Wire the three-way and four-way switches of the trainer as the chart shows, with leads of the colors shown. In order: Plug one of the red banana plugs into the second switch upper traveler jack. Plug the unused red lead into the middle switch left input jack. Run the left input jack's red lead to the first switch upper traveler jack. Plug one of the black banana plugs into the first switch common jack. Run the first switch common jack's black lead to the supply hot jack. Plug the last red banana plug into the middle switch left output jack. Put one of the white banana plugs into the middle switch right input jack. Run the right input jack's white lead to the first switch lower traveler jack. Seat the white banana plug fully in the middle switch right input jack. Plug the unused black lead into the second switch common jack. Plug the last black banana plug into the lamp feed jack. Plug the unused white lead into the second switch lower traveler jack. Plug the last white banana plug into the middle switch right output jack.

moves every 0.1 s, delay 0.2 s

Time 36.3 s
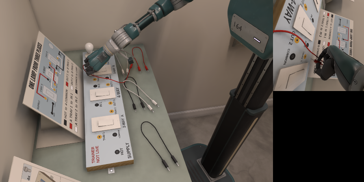C546 R446676452437571530456499410000t517535607i520555609m506546562r490543556l478541550e549606499

hold
hold
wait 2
R500504497501499497500
R500508497502498493500
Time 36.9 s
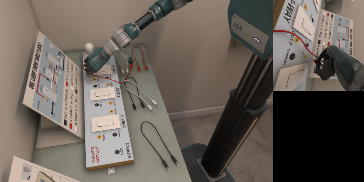C546 R446676452437571530457500410000t517535607i518555609m506545563r490543556l478541551e549606499

R499510498502498493500
R500510499501498495500t501508496i502492495
R501508499500499497500t501507497i502493496
R502505500t501506497
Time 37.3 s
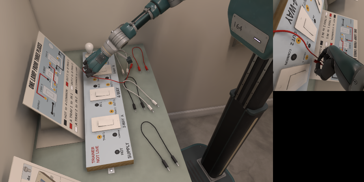C546 R445679450442576530459505409000t517535607i518555609m506545563r490543556l478541551e541602499

R503503499
R502501499i500493496
hold
hold
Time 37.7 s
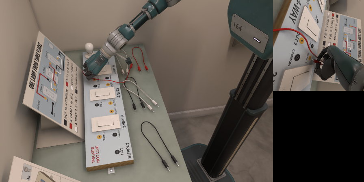C546 R446682450443577530460505409000t518535607i520555609m506545563r490543556l478541551e541602499

hold
hold
R501500499
R500500499
R501501499
